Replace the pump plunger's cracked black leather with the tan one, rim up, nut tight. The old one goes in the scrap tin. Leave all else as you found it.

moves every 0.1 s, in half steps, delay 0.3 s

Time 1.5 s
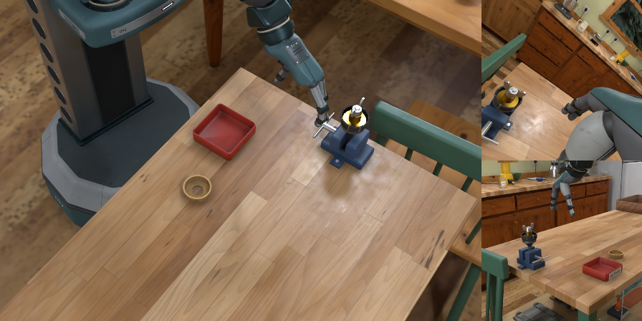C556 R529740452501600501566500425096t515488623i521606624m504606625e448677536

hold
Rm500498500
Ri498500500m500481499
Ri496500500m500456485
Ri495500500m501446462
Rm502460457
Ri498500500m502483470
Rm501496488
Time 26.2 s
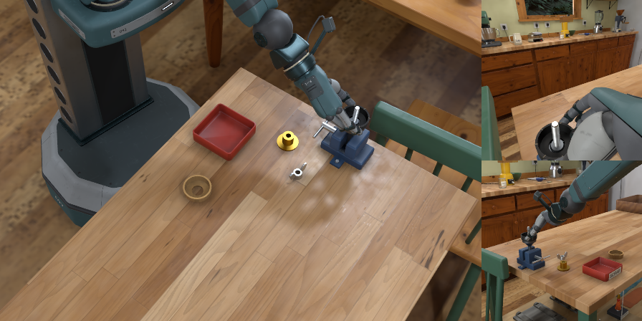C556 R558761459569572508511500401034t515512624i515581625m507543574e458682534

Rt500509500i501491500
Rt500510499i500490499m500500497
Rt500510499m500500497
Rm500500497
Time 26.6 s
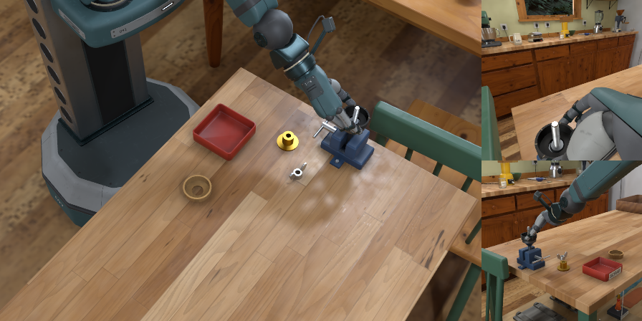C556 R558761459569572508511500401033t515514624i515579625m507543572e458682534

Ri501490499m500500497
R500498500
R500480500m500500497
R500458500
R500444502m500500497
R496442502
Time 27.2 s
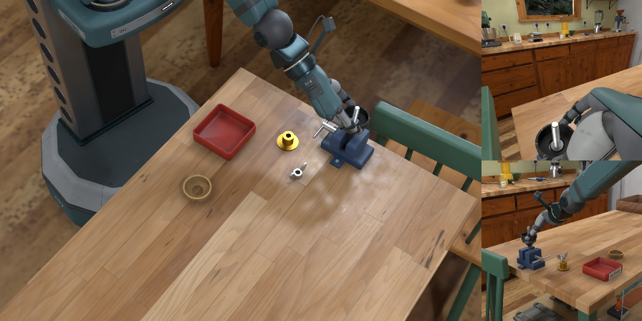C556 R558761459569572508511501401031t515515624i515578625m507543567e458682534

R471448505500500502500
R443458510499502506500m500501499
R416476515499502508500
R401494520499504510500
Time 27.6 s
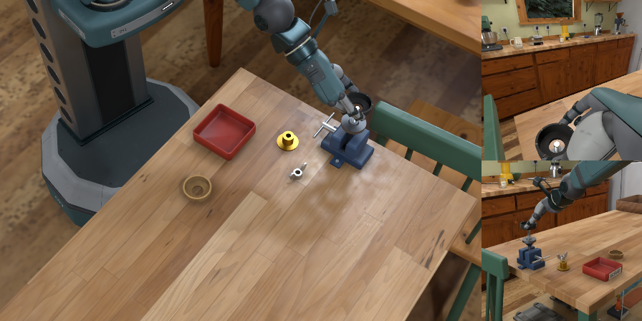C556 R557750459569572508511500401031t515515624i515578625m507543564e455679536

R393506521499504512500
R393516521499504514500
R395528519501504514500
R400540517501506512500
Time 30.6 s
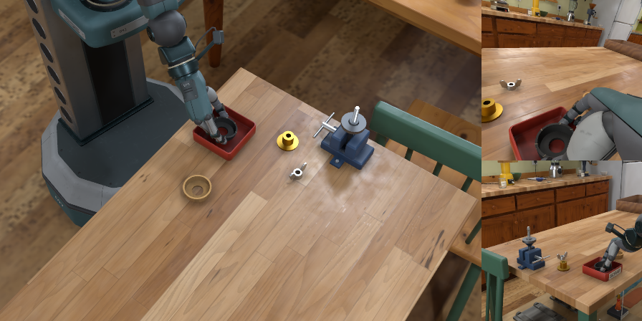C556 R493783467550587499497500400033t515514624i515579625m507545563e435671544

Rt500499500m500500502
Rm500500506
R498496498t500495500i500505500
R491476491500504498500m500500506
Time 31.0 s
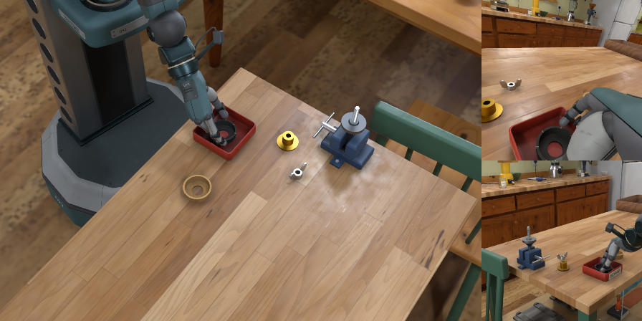C556 R493783467550587499497500400038t515510624i515583625m507544563e435671544

R478456482498508496500m500500506
R460464456499518494500
R447486430499528490500
R441500415499530488500
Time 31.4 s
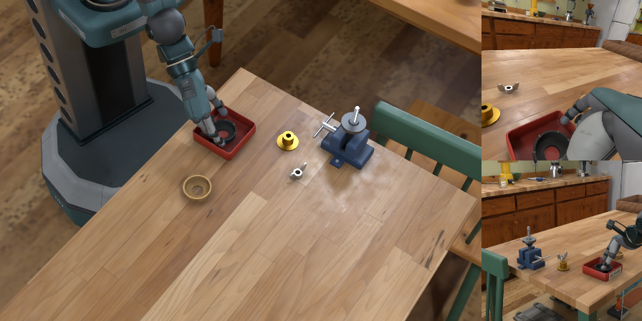C556 R492779466551586498495500400044t515506624i515587626m507544570e434670546

R437502415497530488500
R443502428495526489500
R456502443495518491500
R473500467496510496500
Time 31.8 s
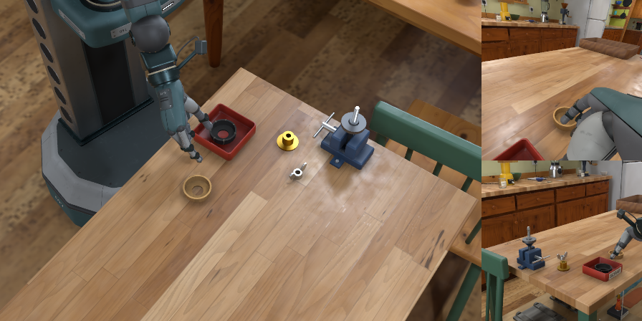C556 R481776451556582487476501403045t515505624i515588625m507544574e432671544

hold
hold
hold
hold
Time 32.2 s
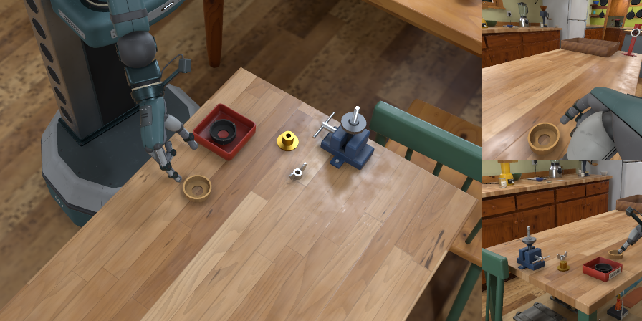C556 R474776442558579479466500406045t515505624i515588625m507544574e431672538

hold
R506514483
R512528465
R518538462
R519536470
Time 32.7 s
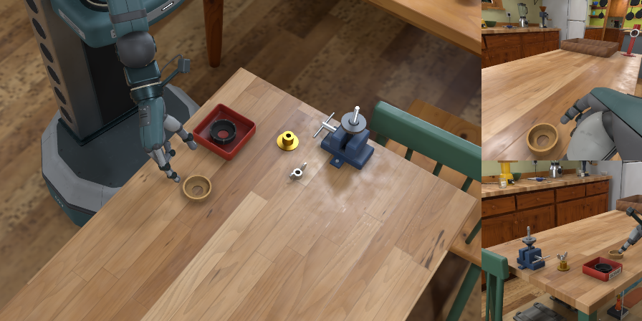C556 R474776441558579478465500406045t515505624i515588625m507544574e431672537

R518532480500498500500
R517528488
R513516495500498500500
hold
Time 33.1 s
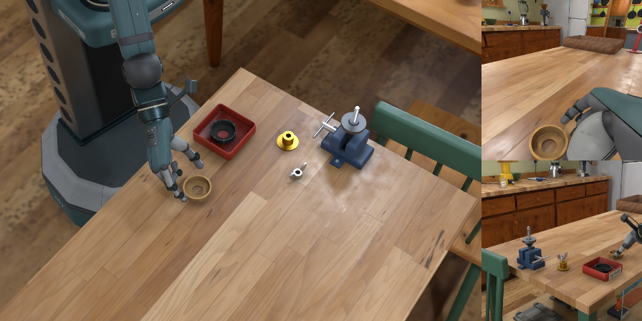C556 R478784434558579479466500406045t515505624i515588625m507544574e435677528

R500500500
Rt500505500i500496500
hold
Rt500505500i500496500
Rt500504500i500495500
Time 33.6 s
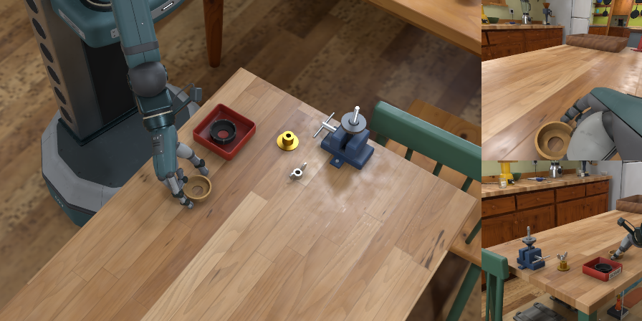C556 R480787433558579480467500406045t515505624i515588625m507544574e437679524

Rt500504500
Ri500495500
Rt501500500i500499500
Rt501504500i501495500m500500499
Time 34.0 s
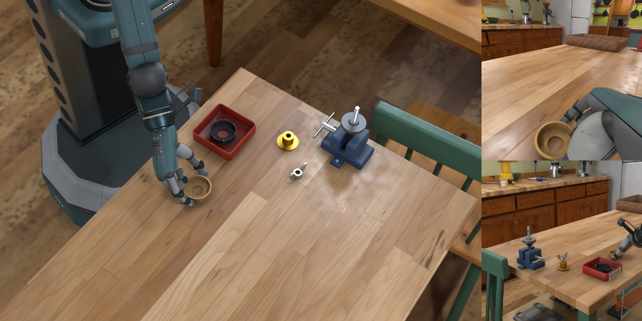C556 R480787433558579480467500406037t515511624i515583626m507544574e437679524

Rt501507499i501493499m500500497
hold
Rt500509499i501492499m500500497
Rm500500497
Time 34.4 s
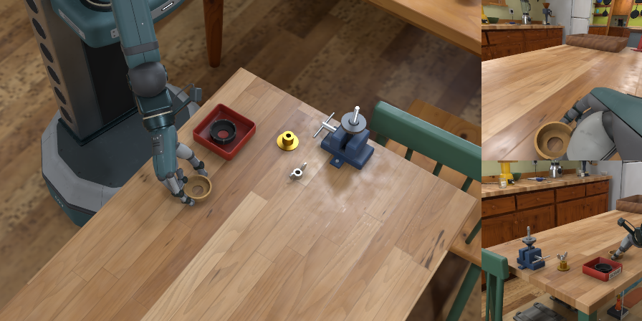C556 R480787433558579480467500406036t515512624i515581626m507544574e437679524

Ri500492500m500500497
R500498500m500500497
R500492500
R502480502i501492499m500500497
R517456506500496500500
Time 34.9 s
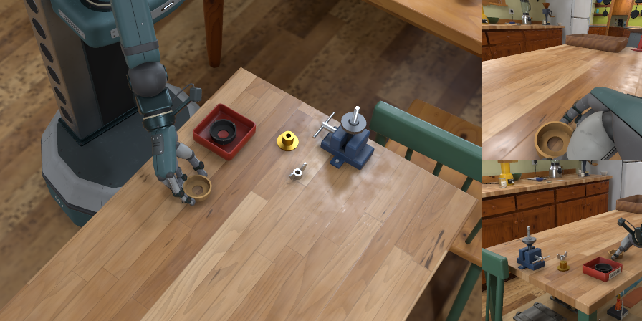C556 R480787433558579480467500406033t515514624i516579625m507544569e437679524

R537436512500492500500m500500497
R558426518500488500500
R574428524500484500500
R582428527500484500500
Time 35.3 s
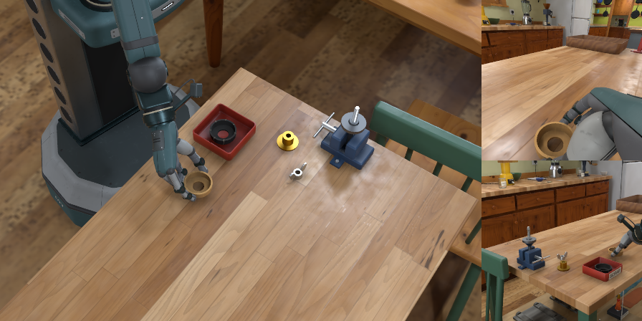C556 R480784433558579480467500405033t515513624i515578626m507544566e436677527

R584428527500484500500
R585430529500482500500
R587434529500482500500
R591440530500482500500
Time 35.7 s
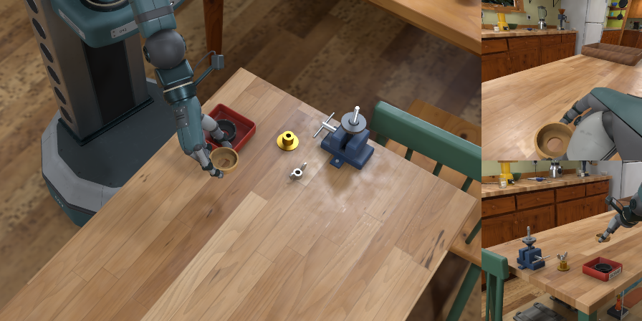C556 R493768437560579485477500403033t515513624i515578625m507544563e436674536

R597450532500482498500
R601464533500482498500
R605474535500482500500
R605484535500482500500
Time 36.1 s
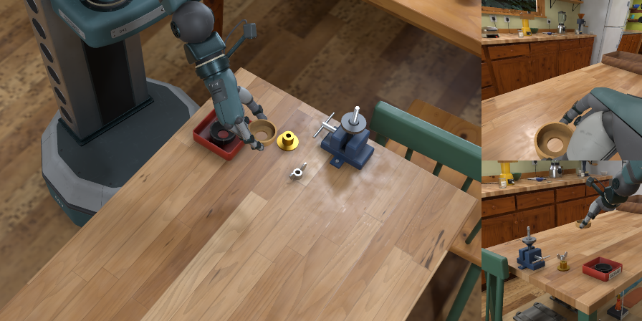C556 R513752444561579494491500400033t515513624i515578625m507544563e438672541

R607492536500482498500
R607498536500482498500
R603502535500484500500
R577514528500488500500
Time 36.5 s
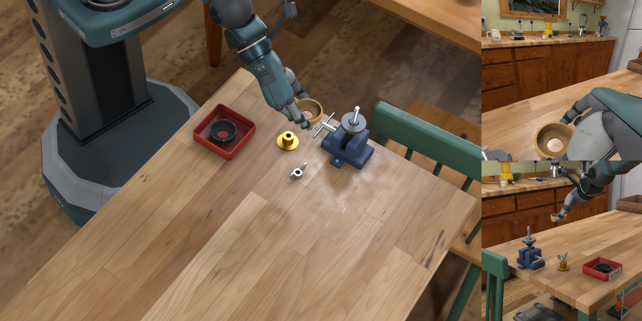C556 R532747450561579501502500400033t515513624i515578625m507544563e444674540

R548524519500492498500
R521518508
hold
hold
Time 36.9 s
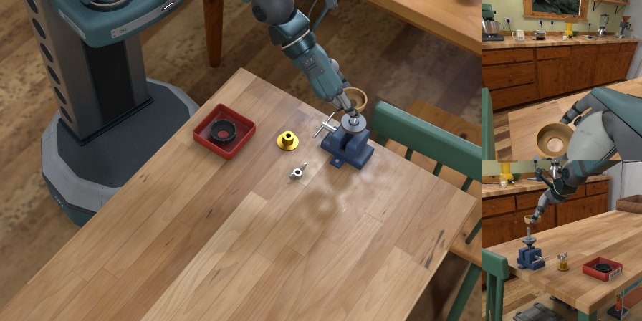C556 R555747458560579510515500401033t515513624i515578625m507544563e454679536

hold
R498516500
R498534500
R500548500
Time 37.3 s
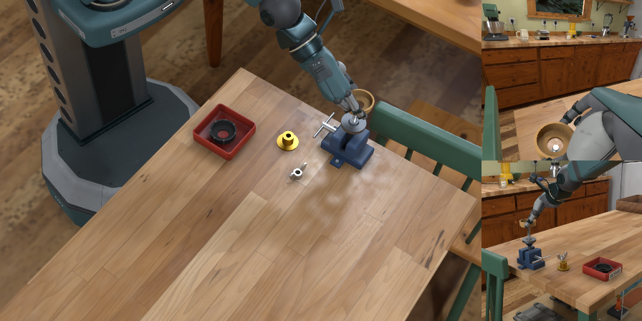C556 R558750459561579510517500401033t515513624i515578625m507544563e456680536

R500552500
R500540500
R498526500
R498512500500500500500
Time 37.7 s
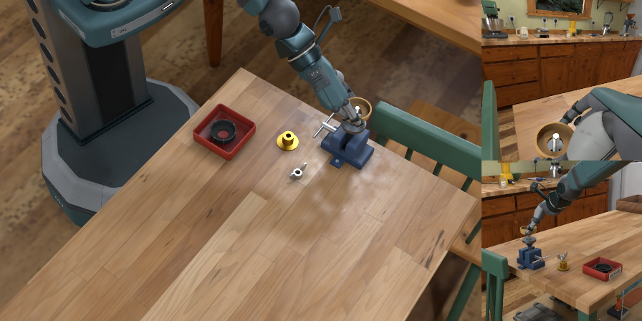C556 R558757459561579510517500401033t515513624i515578625m507544563e457681534

hold
hold
Rt500506500i500494500m500501499
Rt500502500i500498500m500501500
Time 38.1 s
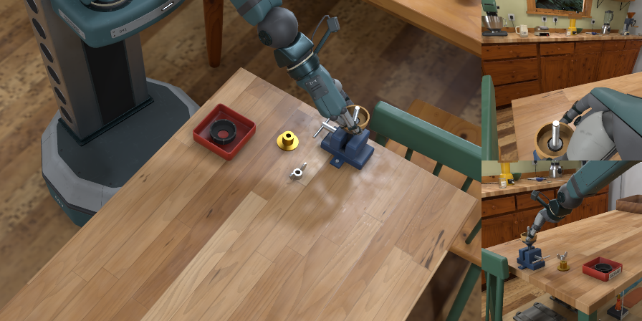C556 R558762459561579510517500401033t515513624i516578625m507544563e459683533

Rt500499500i500501500m500499500
Rt500497500i500503500m500499501
Rt500496500i500504500
hold
Rt500499500m500500502
Rm500500506
R498494500t500498500i500502500m500500506
R490468499500502500500m500500506
R476444501t500507500i500494500m500500506
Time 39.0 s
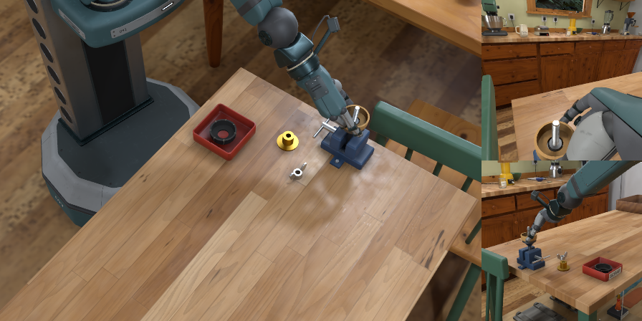C556 R557762459561579510517500401039t515509624i515583626m507544565e459683533

R445468510500504500500t500513500i500489500
R417512521500506500500i500489500
R407542526500508500500t500501500i500498500
R404552528500508500500t500505499i500494499m500500498
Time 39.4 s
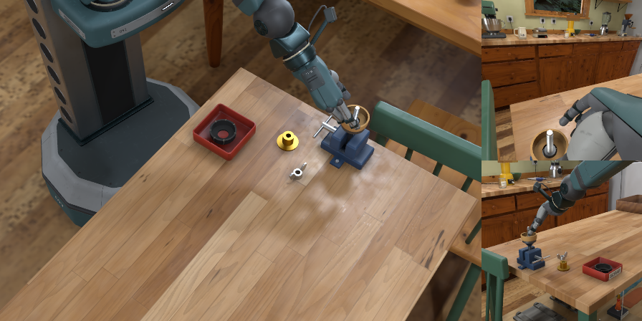C556 R554755459561579509515500401035t515512624i515581626m507543573e456680535

R404558528502510500500t500502500i500497500m499500500
R406556528502510502500t500503500
R419548524500508502500i500497500
R438538518500506502500t500506499i500493498m500500498
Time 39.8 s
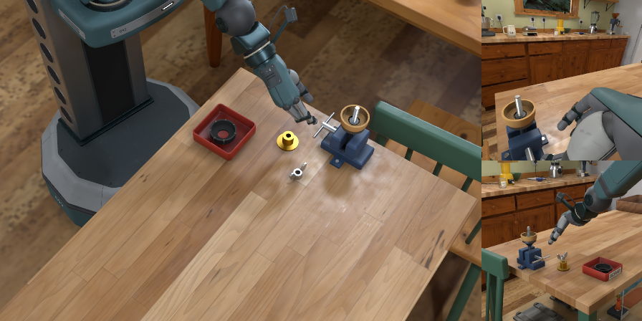C556 R534764465562578505509499400023t515520624i515572625m507544574e446674541

R465522508t500501500i499500500m501500500
R488508503i500503500m500500501
R498500500500500500500
Ri500501500
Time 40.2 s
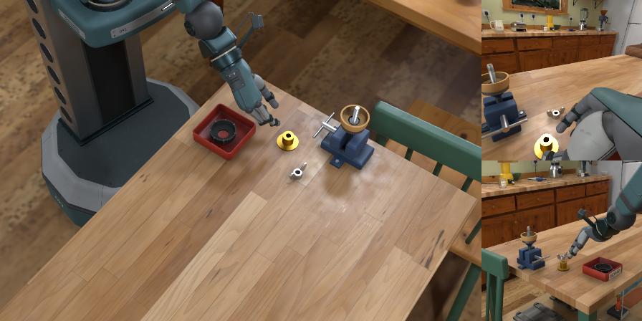C556 R519772469562579502504500400018t515523624i515569625m506543574e441672544

hold
R502502496
R514514485
R523528472
R529536471
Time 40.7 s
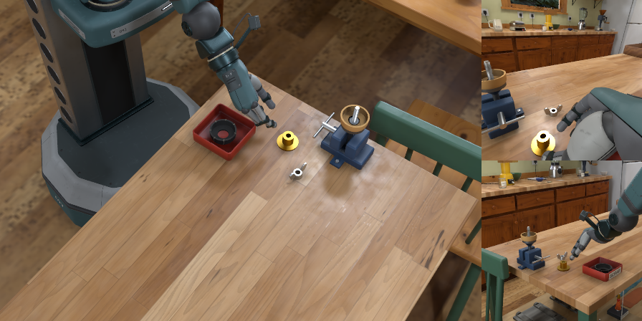C556 R518773469562579502504500400019t515523624i515571625m506543574e440672544

R529536477
R525532489500498500500
R521528496500498500500
R512516499
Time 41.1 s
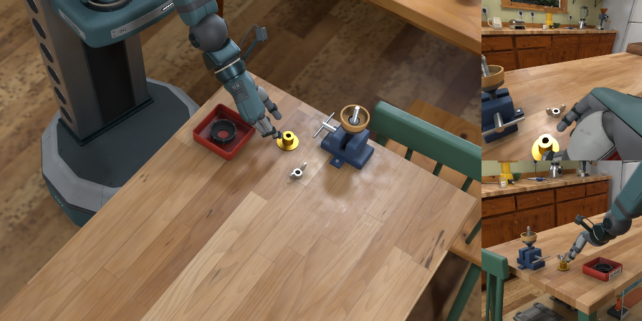C556 R522778465561579502504500400019t515523624i515571625m506543574e446675538

R504506500
hold
Rt500504500i500496500
hold
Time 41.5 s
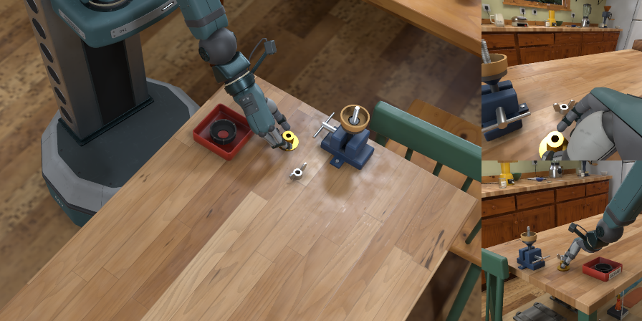C556 R526784463561579503505500400019t515523624i515571625m506543574e451679534

Rt500504500i500496500
Rt500503500i500496500
Rt500503500i500496500
Rt500503500i500495500
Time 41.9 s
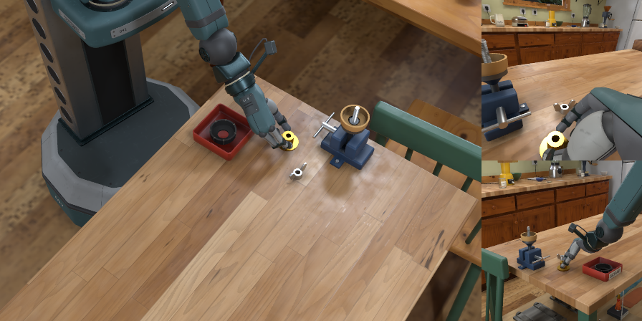C556 R526784463562579503505500400015t515526624i515568625m506543574e451679534

Rt500503500i500495500
Rt500501499i500498499
Rt500505499i500494498m500500498
Rt500509498i501491497m500500497
Rt500510498m500500497
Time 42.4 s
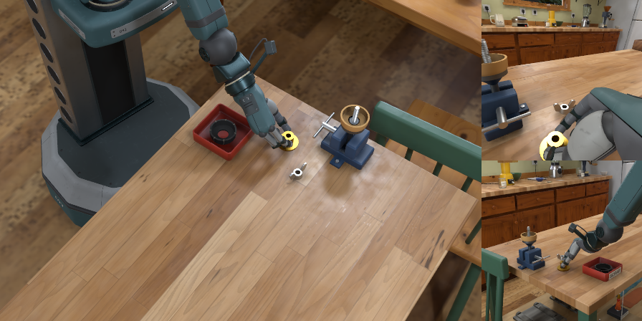C556 R526784463562579503505500400010t515529624i515564626m506543574e451679534

Rt501510497i502491497m500500497
Rm500500497
Rm500500497
Rm500500497
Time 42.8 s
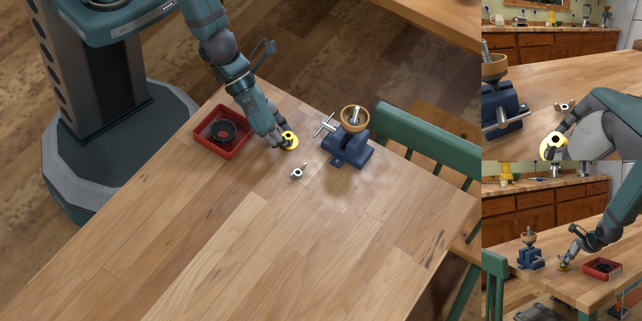C556 R526784463562579503505500400009t515529624i515563625m506543572e451679534

R500498500
R500492500m500500497
R500478500
R504448498t501510498m500500497
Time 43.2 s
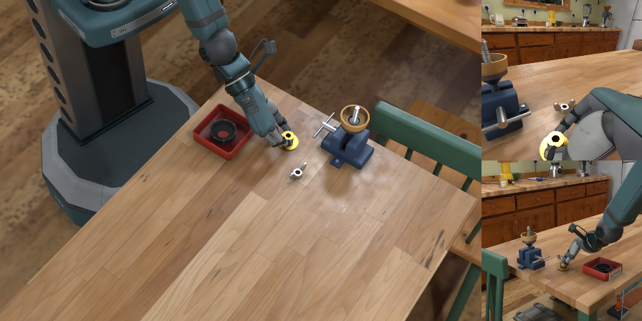C556 R526784463561579503505500400009t515530624i516563625m506544568e451679534

R508420499500498500500
R514400499
R518392498500498500500m500501499
R525392497500496500500
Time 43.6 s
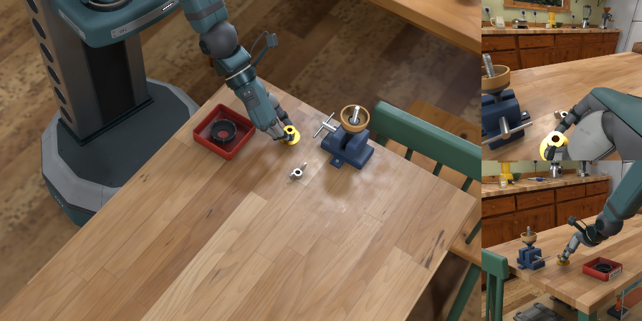C556 R527777463562579503505500400009t515530624i516563625m506544565e448677536

R533398495500496500500
R555414492500494500500
R580438488500492500500
R598468486500490500500
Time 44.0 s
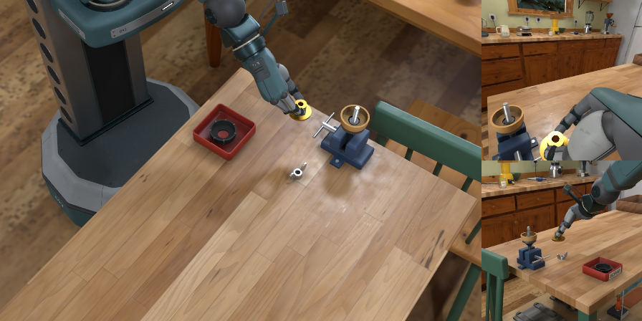C556 R531754463561579505507500400009t515530624i516563625m506545563e442672544

R600490485498490498500
R578512488498492498500
R549524493
R522518498500498498500
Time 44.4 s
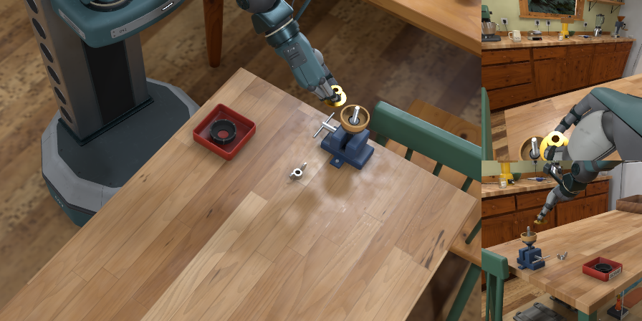C556 R546743460561579508513501401009t515530624i516563625m506545563e447675542

hold
hold
hold
hold
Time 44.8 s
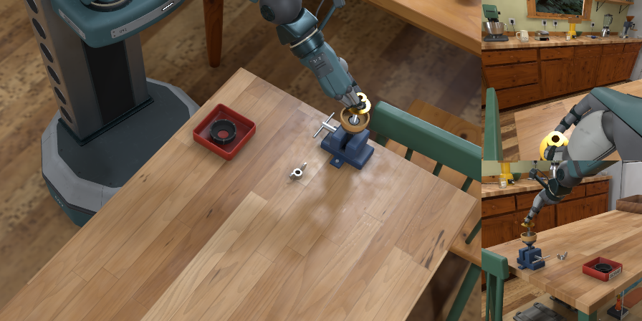C556 R558747459561579510517500401009t515530624i516563625m506545563e455679536

R498506502
R498512502
R500518500
R500522500
